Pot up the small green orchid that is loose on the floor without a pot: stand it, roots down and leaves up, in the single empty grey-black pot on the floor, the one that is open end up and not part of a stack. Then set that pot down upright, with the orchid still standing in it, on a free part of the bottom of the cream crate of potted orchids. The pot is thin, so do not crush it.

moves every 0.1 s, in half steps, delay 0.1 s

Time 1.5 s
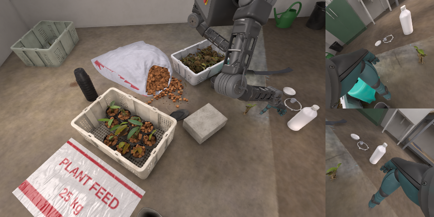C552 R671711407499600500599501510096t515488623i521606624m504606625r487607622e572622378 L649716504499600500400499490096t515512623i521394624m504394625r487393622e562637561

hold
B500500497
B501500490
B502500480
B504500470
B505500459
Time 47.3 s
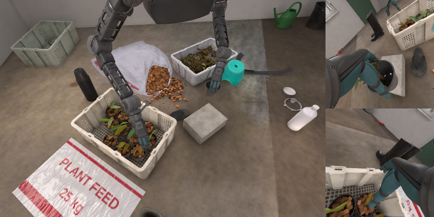C552 R469711365500600501535501406096t515488623i521606624m504606625r487607622e418621451 L583703457500600500534500594095t515510624i521400626m504400625r488405621e591609558

B488448413
B490445411
B494443410
B498441409
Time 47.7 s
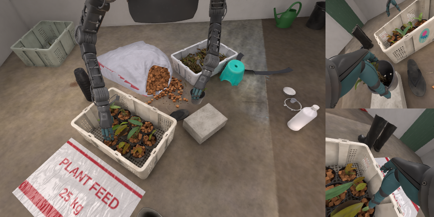C552 R420711379501600501511501401096t515488623i521606624m504606625r487607622e393621475 L554703440500600500556500583095t516510624i521400626m504400625r488406621e587609537

B502440408
B505439407
B509440407
B513441407
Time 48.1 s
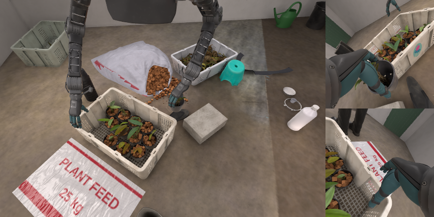C552 R373711399501600500485500401096t515488623i521606624m504606625r487607622e371621500 L517703424500600500575500566095t516510624i521400626m504400625r488406621e575609510

Lt499496501 B517443408
B520446410
B523449412
B525452413
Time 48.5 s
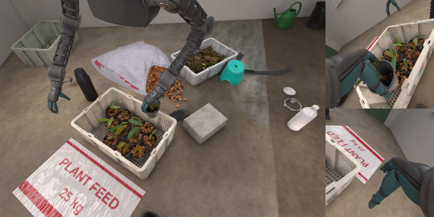C552 R333711425501600500460501408096t515488623i521606624m504606625r487607622e357621524 L479703412500600500590500544095t515510624i521400626m504400625r488406621e556609482

B526456415
B527461418
B527465421
B527469425
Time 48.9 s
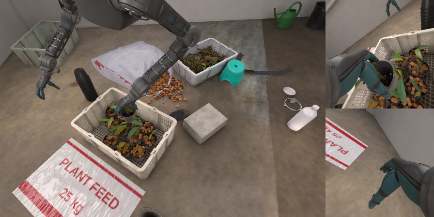C552 R304711453501600500440501420096t515488623i521606624m504606625r487607622e351621544 L443703406500600500598500522095t515510624i521400626m504400625r488406621e534609455

B527473428
B526477432
B524480436
B522483441
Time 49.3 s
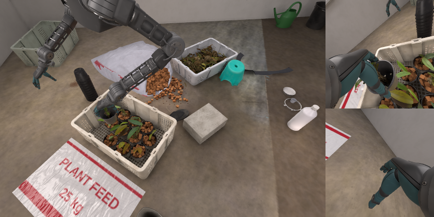C552 R288711476501600500425500434096t515488623i521606624m504606625r487607622e351621557 L415703402500600500600500502095t515510624i521400626m504400625r488406621e513609432

B520486446
B518489451
B516491457
B514493462
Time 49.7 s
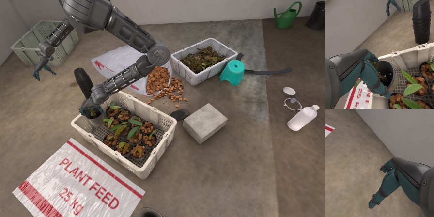C552 R281711494501600500416501446096t515488623i521606624m504606625r487607622e356621565 L395703402500600500599500487095t515510624i521400626m504400625r488406621e495609417

B511494467
B509495473
B507497479
B505498485
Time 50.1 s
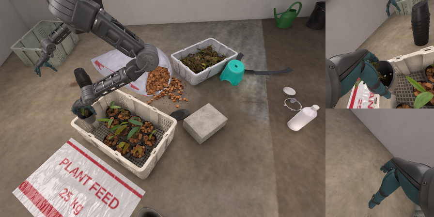C552 R279711504501600500412501453096t515488623i521606624m504606625r487607622e360621569 L384703403500600500598500479095t515510624i521400626m504400625r488406621e484609408

B503499491
hold
hold
hold
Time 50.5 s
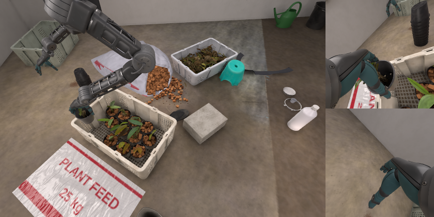C552 R278711507501600500411501455096t515488623i521606624m504606625r487607622e361621570 L382703403500600500597500476095t515510624i521400626m504400625r488406621e481609405

hold
hold
hold
L503516500
